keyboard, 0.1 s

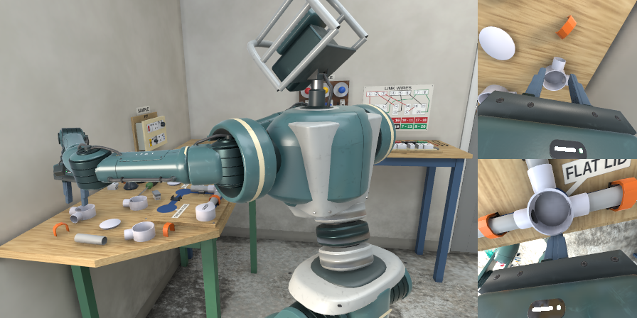R -38 397 1014, 0 100 0, 20 0 98, 0. L -539 352 850, -13 99 2, -98 -13 16, 45. Base. Camera 1277, -1 26 96, 100 4 0

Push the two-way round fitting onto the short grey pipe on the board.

L> a2 s1 e1
